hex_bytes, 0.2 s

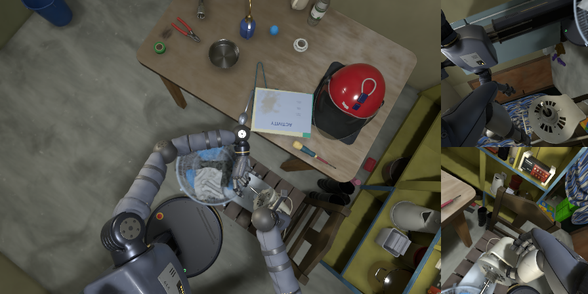R 214 968 -129, -5 97 24, 82 17 -55, 33, tips 15 23 124, 21 71 125, 4 71 125, -12 72 122, -27 74 109. L 120 1005 -32, 63 34 -70, 71 12 69, 94, tips 15 6 125, 24 -101 125, 6 -104 126, -10 -40 66, -21 -39 59. Camera 1897, -1 99 13, 100 1 0

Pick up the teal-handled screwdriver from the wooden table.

7EC8416628867486B8A2F8037ED7FF80080080080080080080080E8008058137FF7438B585571C75872115C7FF80F7FB8018087FD8007F57FD7F380281C80C803805
